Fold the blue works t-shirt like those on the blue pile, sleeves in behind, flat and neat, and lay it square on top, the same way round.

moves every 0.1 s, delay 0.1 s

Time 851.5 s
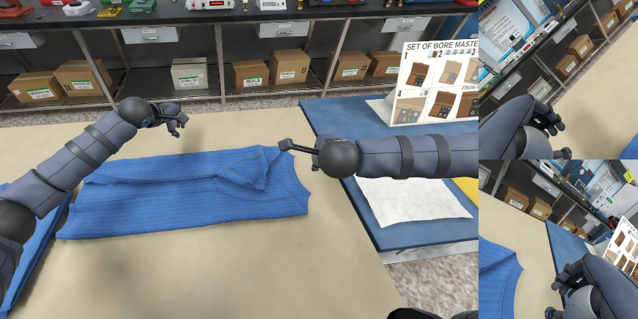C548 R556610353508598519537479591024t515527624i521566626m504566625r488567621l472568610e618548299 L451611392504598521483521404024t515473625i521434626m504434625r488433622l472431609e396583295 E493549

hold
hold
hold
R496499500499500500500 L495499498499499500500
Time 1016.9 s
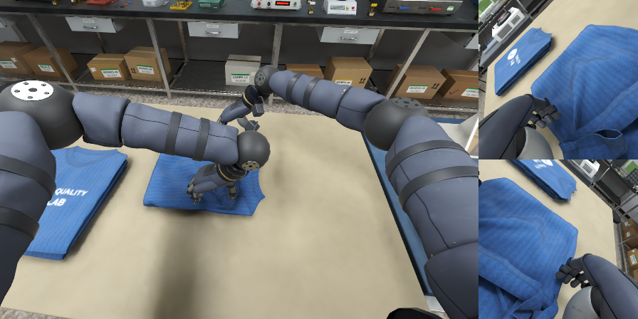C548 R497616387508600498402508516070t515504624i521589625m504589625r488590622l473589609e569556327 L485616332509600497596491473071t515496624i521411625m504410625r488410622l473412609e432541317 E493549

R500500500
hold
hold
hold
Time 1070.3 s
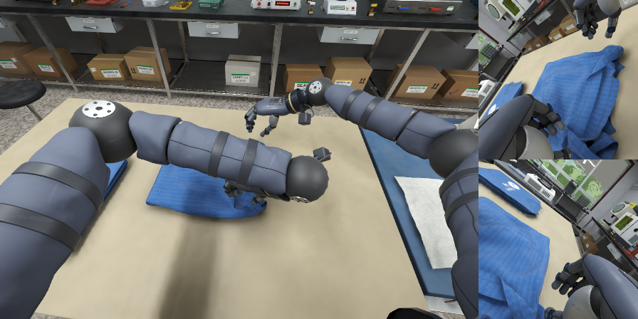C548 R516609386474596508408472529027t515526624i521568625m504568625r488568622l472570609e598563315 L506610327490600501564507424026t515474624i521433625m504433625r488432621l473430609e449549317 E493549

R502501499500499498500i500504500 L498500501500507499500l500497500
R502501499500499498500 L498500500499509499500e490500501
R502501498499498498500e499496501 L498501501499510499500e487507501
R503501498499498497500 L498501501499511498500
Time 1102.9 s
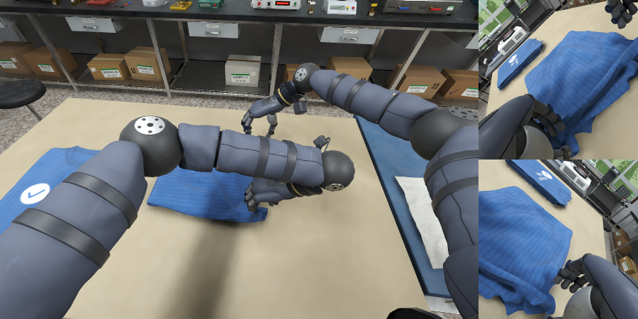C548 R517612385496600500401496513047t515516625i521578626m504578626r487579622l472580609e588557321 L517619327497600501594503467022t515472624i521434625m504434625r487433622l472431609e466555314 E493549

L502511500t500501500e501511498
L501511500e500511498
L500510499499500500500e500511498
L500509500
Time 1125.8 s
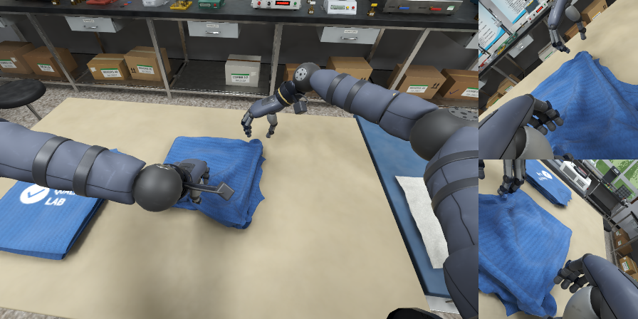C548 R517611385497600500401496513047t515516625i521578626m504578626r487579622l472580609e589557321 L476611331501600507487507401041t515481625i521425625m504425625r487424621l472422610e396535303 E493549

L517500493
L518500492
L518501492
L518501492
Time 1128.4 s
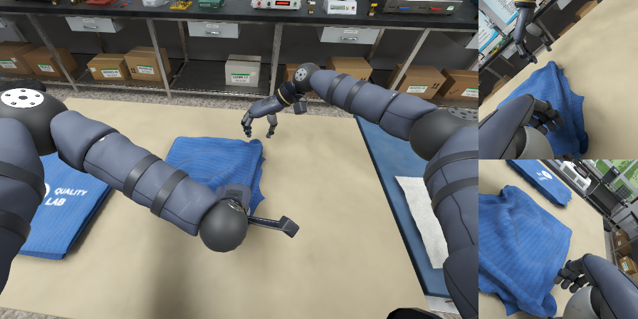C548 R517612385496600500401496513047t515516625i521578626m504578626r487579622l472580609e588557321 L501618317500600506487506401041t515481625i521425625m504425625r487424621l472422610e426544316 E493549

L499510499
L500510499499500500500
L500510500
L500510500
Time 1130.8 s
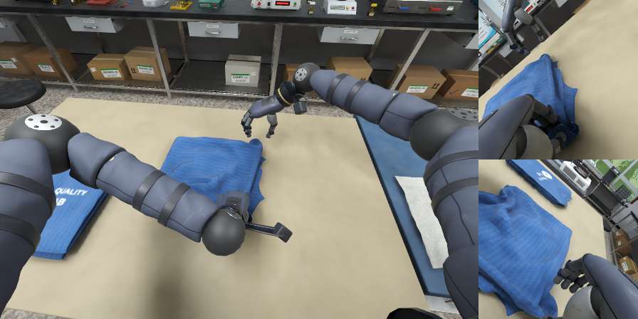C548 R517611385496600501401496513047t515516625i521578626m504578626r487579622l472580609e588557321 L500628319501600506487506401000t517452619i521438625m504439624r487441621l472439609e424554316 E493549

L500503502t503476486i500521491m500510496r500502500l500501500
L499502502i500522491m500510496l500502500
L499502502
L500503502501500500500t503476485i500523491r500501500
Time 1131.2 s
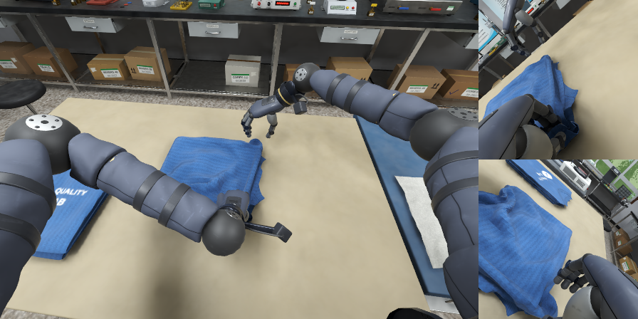C548 R517611385496600501401496513047t515516625i521578626m504578626r487579622l472580609e588557321 L501628320501600507487507401000t517452619i520437625m504440624r487442622l472440609e424554316 E493549

L500503502t504475485m501510496r500501500
Ll500501500
L499502501r500501500
Lt500474484i495524490m500510496r500501500l500501500
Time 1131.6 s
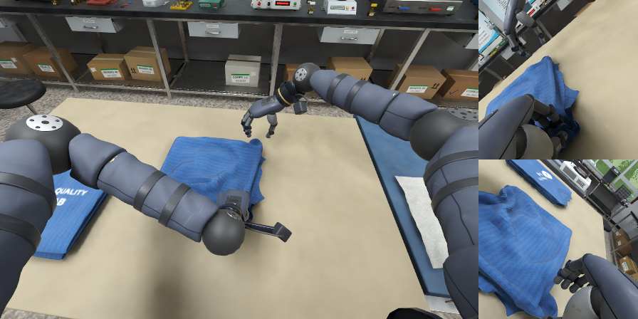C548 R517611385496600501401496513047t515516625i521578626m504578626r487579622l472580609e588557321 L501628321501600509487509401000t520452619i524438625m505442624r487444621l472441609e425554316 E493549

hold
Lr500501500l500501500
L500502500
hold
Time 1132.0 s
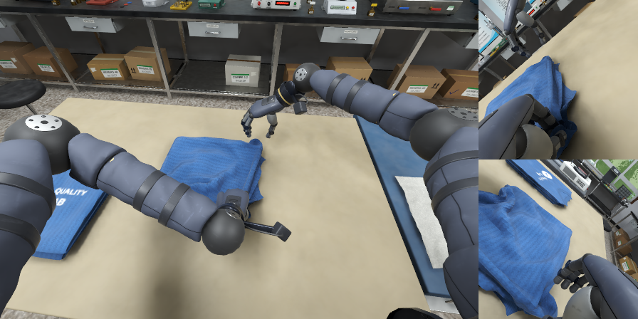C548 R517611385496600500401496513047t515516625i521578626m504578626r487579622l472580609e588557321 L501628321501600509487509401000t519450619i515438625m504444623r487445621l472443609e424554316 E493549

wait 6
L500500500
L500497500
L499495500
L499493500i504525490
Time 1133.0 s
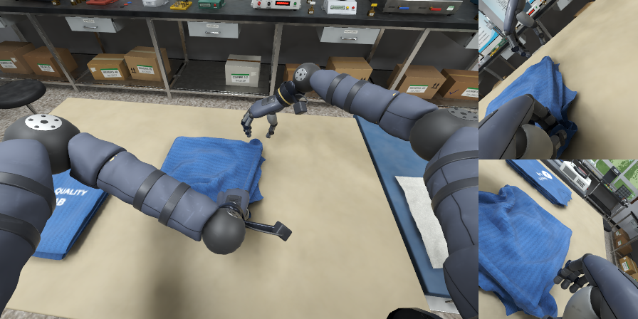C548 R517611385496600500401496513047t515516625i521578626m504578626r487579622l472580609e588557321 L501627321501600508487508401000t519450619i516438625m504445623r487445621l472443609e424554316 E493549

L500492500
L500492500l500501500e502493500
L500491501t499475484m500506497r500501500e502491500
L501492501
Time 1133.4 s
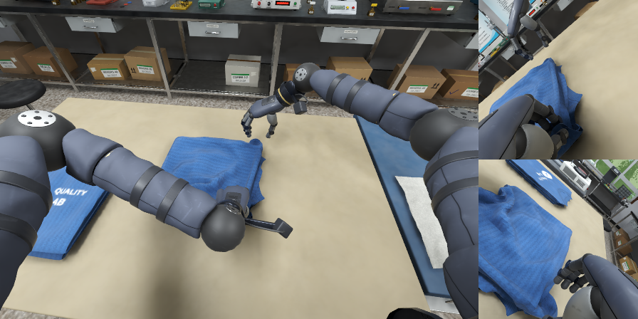C548 R517611385496600500401496513047t515516625i521578626m504578626r487579622l472580609e588557321 L500624321501600508487508401000t523450619i522438626m504447622r487445621l472443609e424552316 E493549

L501492502
L501493504i497526489m501505498
L501494505
L502494506r500501500l500501500
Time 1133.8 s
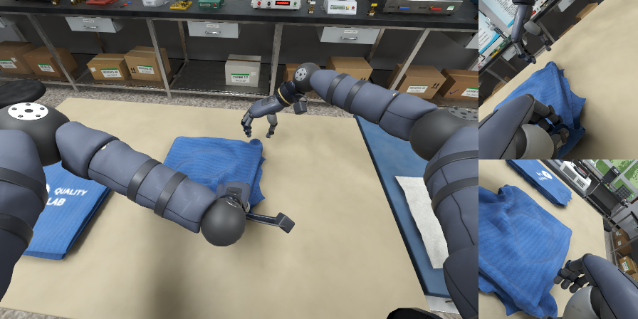C548 R517611385496600500401496513047t515516625i521578626m504578626r487579622l472580609e588557321 L501621322501600508487508401000t524450619i523437626m504448622r487446621l472444609e424549316 E493549

L502495505t495474484
L501497504
Li491525490r500501500l501501500
Lm500503499
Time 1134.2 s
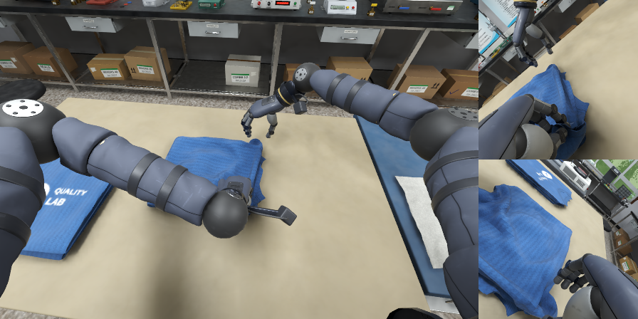C548 R517611385496600500401496513047t515516625i521578626m504578626r487579622l472580609e588557321 L502619324501600508487508401000t522447618i529439626m505451621r487447621l472445609e423547316 E493549

Lt500477485i493526489
Li503529488
Ll500501500
Li501529488r500501500
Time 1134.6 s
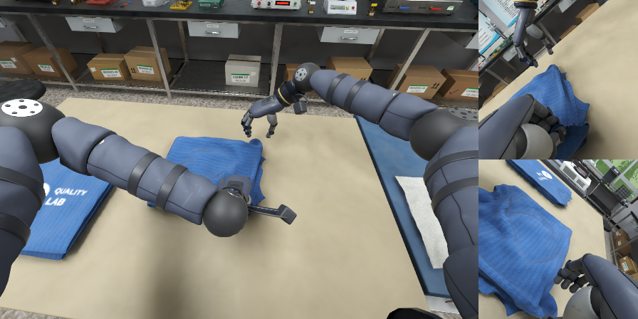C548 R517611385496600500401496513047t515516625i521578626m504578626r487579622l472580609e588557321 L502619324501600508487508401000t522445618i519437626m505453621r487448621l473446609e423547316 E493549

hold
hold
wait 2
L501498502
L501496504
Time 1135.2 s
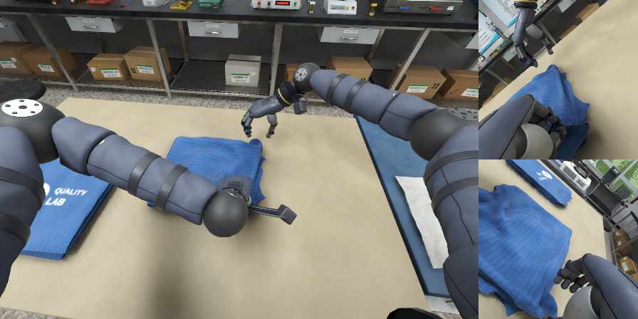C548 R517611385496600500401496513047t515516625i521578626m504578626r487579622l472580609e588557321 L502619324501600508487508401000t522445618i519437627m505453620r488449621l473447609e423547316 E493549

L501495505499500500500
L501495505
L501495506499500500500m500501500
L501496507
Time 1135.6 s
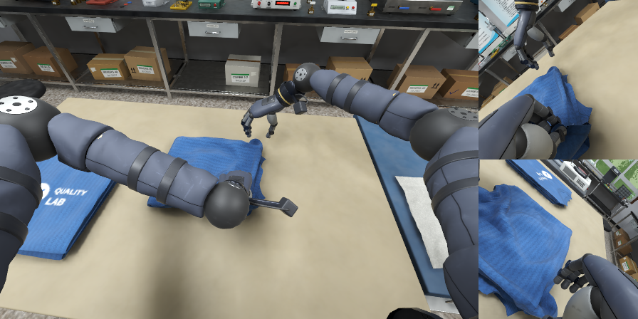C548 R517611385496600500401496513047t515516625i521578626m504578626r487579622l472580609e588557321 L502616326501600507487507401000t522445618i519437627m505453620r488449621l473447609e423546316 E493549

L501497508498500500500t499478486
L501498508
L501499509498500501500t499478485
L501501509t499478485
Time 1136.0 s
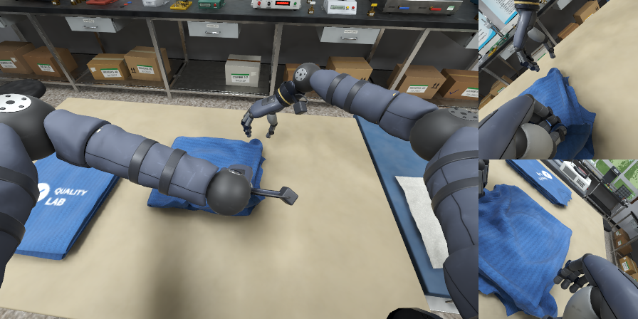C548 R517611385496600500401496513047t515516625i521578626m504578626r487579622l472580609e588557321 L503615330501600505487505401000t522445618i519436627m505454621r488449621l473447609e422545315 E493549

L501501509499500500500e501497500
L501501508498500500500
L501501507
L501502507499500500500
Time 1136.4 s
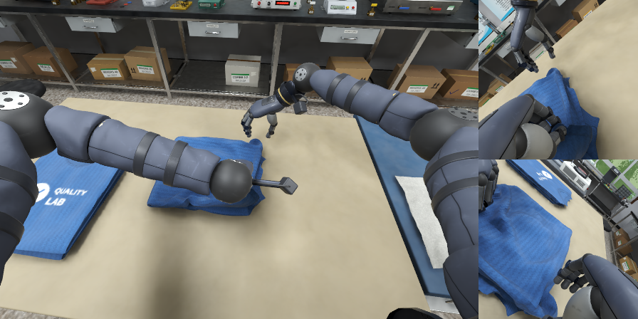C548 R517611385496600500401496513047t515516625i521578626m504578626r487579622l472580609e588557321 L503616334500600502487502401000t522445618i519436627m505454621r488449621l473447609e422544315 E493549

L501503506
L500503505499500500500
L500503502500500500500
L500504500502500500500
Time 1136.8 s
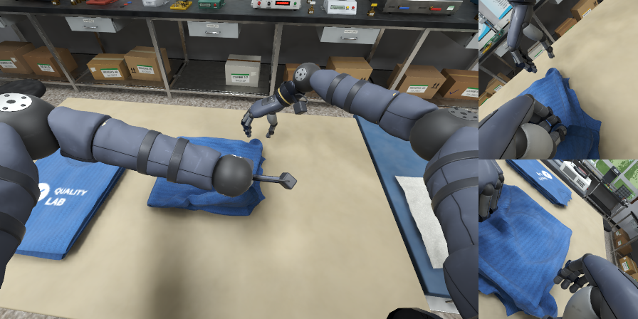C548 R517611385496600500401496513047t515516625i521578626m504578626r487579622l472580609e588557321 L504617336500600500487500401000t522445618i519436627m505454621r488449621l473447609e422545315 E493549

L500505497503500500500
L500505497503500500500
L500505497503500499500
L499506496503500499500
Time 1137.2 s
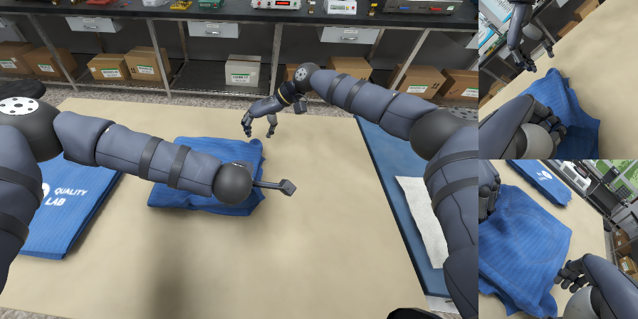C548 R517611385496600500401496513047t515516625i521578626m504578626r487579622l472580609e588557321 L504619335500600505487505401000t522445618i519436627m505454621r488449621l473447609e423547316 E493549

L499506495504500500500
L499505495504500500500
L500504494504500499500
L499504493504500499500
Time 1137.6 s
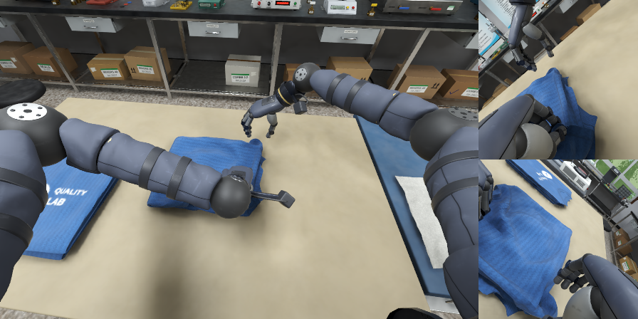C548 R517611385496600500401496513047t515516625i521578626m504578626r487579622l472580609e588557321 L503621333501599510487510401000t522445618i519436627m505454621r488449621l473447609e423549316 E493549

L499504493504499500500e505503501
L499503494503500500500e504500501
L499502495503500500500
L500502496
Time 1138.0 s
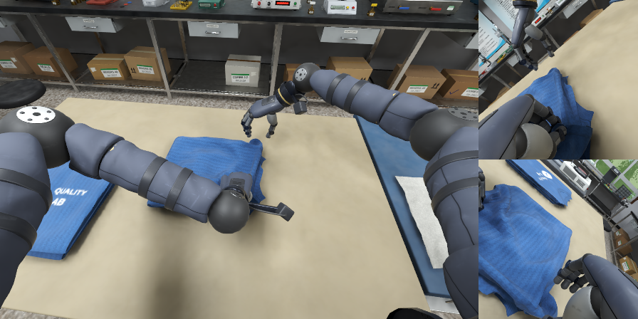C548 R517611385496600500401496513047t515516625i521578626m504578626r487579622l472580609e588557321 L503623331502599515487516402000t522445618i519436627m505454621r488449621l473447609e425550316 E493549

L500501497501500500500
hold
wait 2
Lt498482488i501527489m500499500r500499500l500499500
L500500501t496498498i501517494m500492502r500494501l499494500
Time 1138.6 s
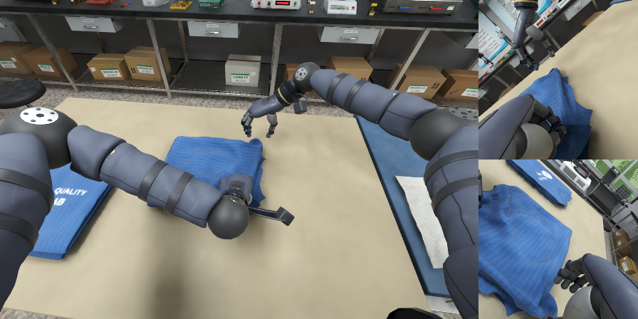C548 R517611385496600500401496513047t515516625i521578626m504578626r487579622l472580609e588557321 L503623330502599517487517402000t522445618i519436627m505454621r488449621l473447609e425551316 E493549

Lt494518505i503504498m499485504r500489500l499490500
L500499501t495526506i505500499m500486504r500489500l500492500
L500499501t492528506i503499499m500485504r500492500l500493500
L500499502t496519503m500492502l501495500
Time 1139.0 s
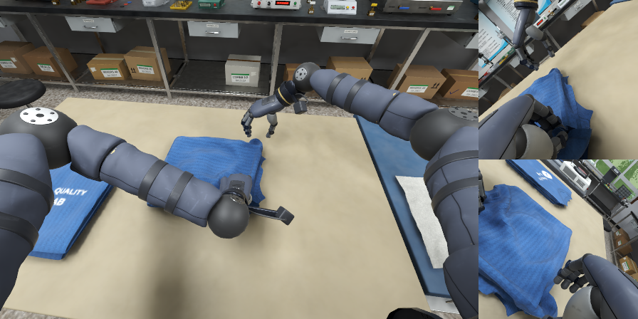C548 R517611385496600500401496513047t515516625i521578626m504578626r487579622l472580609e588557321 L503623330502599517487517402002t518457622i520439625m504442624r488439621l472438609e425551316 E493549

Lt499506501m500496501r500498500
L500500501t500499500
L500500501m500501500l500499500
L500499502t501500500i500498500m500499500r500498500l500498500
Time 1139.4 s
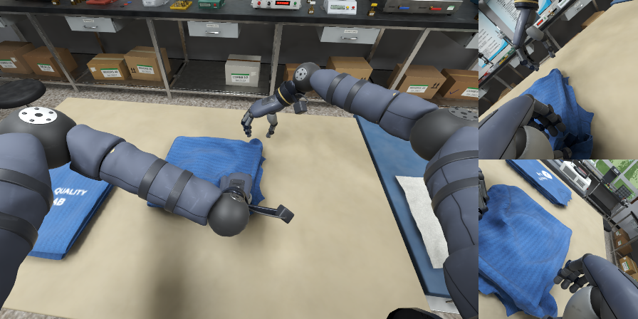C548 R517611385496600500401496513047t515516625i521578626m504578626r487579622l472580609e588557321 L503623331502599517487517402023t515473624i521436625m504435625r487435622l473434609e425551316 E493549

L501497503499500500500t500501500
L501496504497500500500l500498500
L500495505495500500500
L500495505495500501500
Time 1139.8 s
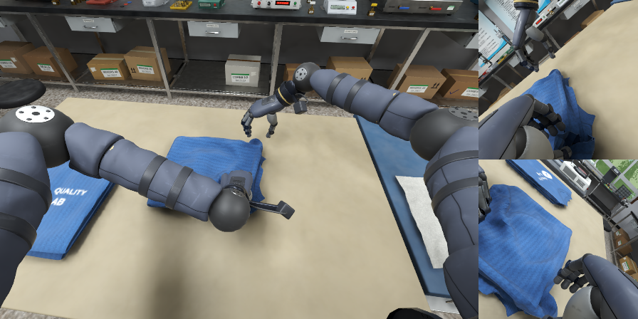C548 R517611385496600500401496513047t515516625i521578626m504578626r487579622l472580609e588557321 L503622332502599515487515402024t515473624i521434625m504434625r487433622l473432609e424550316 E493549

L500495505495500501500
L501495505495500501500
L501495506496500500500
L501495505496500500500t500504500i500496500m500496500r500496500l500496500
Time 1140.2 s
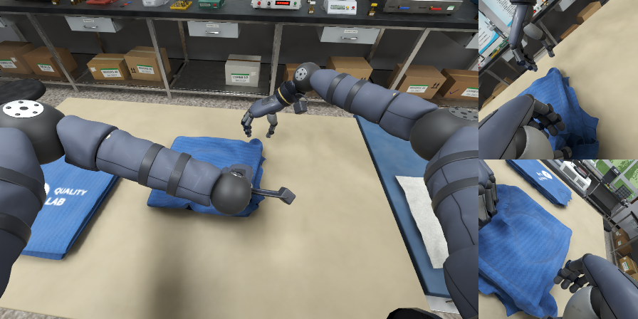C548 R517611385496600500401496513047t515516625i521578626m504578626r487579622l472580609e588557321 L503620334500600507487507401024t515473624i521434625m504434625r487433622l473431609e423548316 E493549

L500494502498496500500t500512500i500488500m500488500r500488500l500488500
L501493500499493500500t500512500i500487500m500488500r500488500e507496502
L502492499500491500500t500509500m500491500r500491500l500491500e511494502
L503491499500490500500
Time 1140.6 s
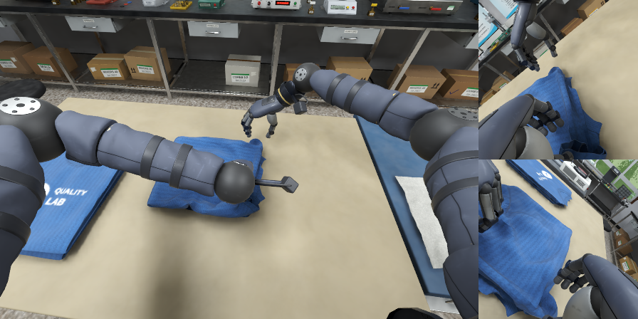C548 R517612385496600500401496513047t515516625i521578626m504578626r487579622l472580609e588558321 L504618335500600503492503400042t515482624i522424625m504424626r487424622l473422610e424547316 E493549

L503491499500489500500
L502490500500488500500
L502493498500487500500
L502495498500487501500
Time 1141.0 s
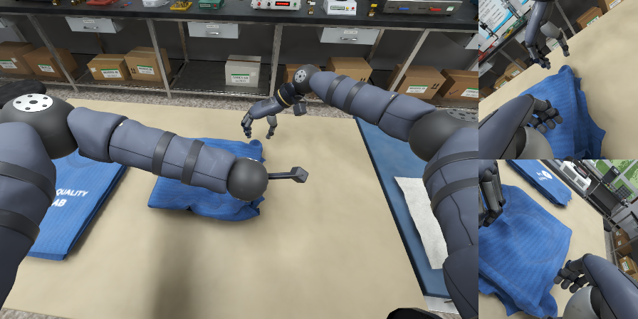C548 R517613385496600500401496513047t515516625i521578626m504578626r487579622l472580609e588558321 L505614335500600503509503400050t515485624i522420625m504421626r487420622l472418610e429546317 E493549

L503496498500487501500
L503498499500486500500
Re500500501 L503499499500485500500e516502501
L502499498500485500500
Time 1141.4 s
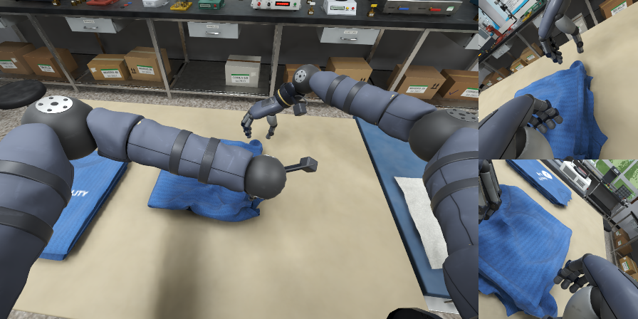C548 R517612385496600500401496513047t515516625i521578626m504578626r487579622l472580609e588558321 L506613334499600503530503405050t515485624i522420625m504421626r487420622l472418610e435548318 E493549

Re500501500 L502498497500486500500e513512501
L503499497500485500500e512520500
L502500497500485500500
L502500497500485500500
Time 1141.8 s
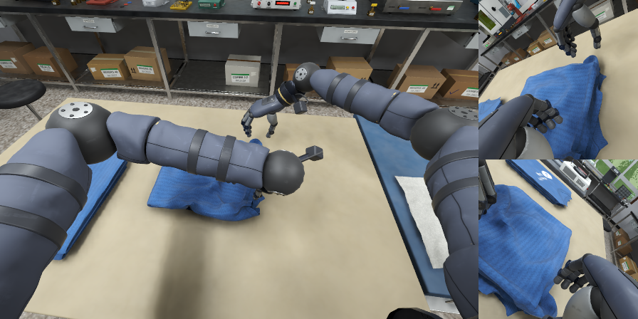C548 R517611385496600501401496513047t515516625i521578626m504578626r487579622l472580609e588557321 L507611333498600503551503414050t515485624i522420625m504421626r487420622l472418610e442552318 E493549

L502500497500485500500
L502500496500485500500e515504499
L502499496501486501500e513493500
L502499496500486501500e513488500
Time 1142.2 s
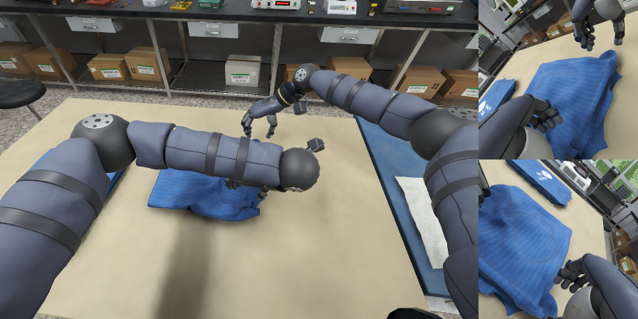C548 R517612385496600500401496513047t515516625i521578626m504578626r487579622l472580609e588557321 L508612332498600502569503428050t515485624i522420625m504421626r487420622l472418610e447555317 E493549

L502499496500486500500e514489499
Re500499500 L501499496500487500500e511490499
Re500504500 L501501496500488500500e510491499
L501500496500488500500e510493500
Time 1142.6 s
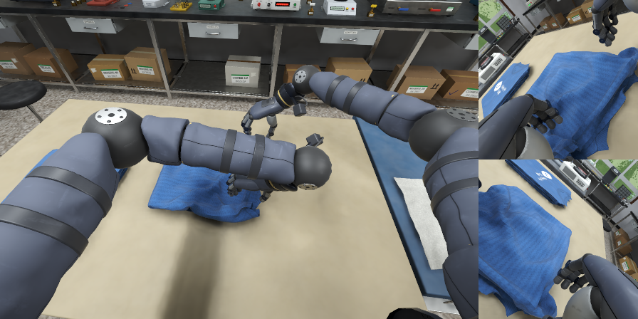C548 R517613385496600501401496513047t515516625i521578626m504578626r487579622l472580609e588557321 L508612330497600502583504444050t515485624i522420625m504421626r487420622l472418610e453551317 E493549

L501499497500489500500e508494500
L501500497500489500500e507496499
L501499496500490500500
Re500501500 L501500496500492500500e505497499
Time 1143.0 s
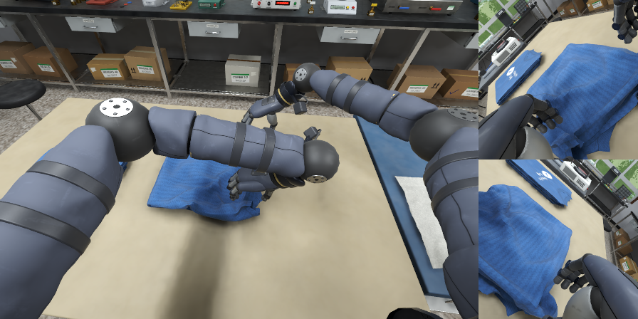C548 R517612385496600500401496513047t515516625i521578626m504578626r487579622l472580609e588557321 L509611329496600502591504460050t515485624i522420625m504421626r487420622l472418610e457548316 E493549

L500500498500495500500e503497500
Le500498499
Re500498501 L500500500
hold
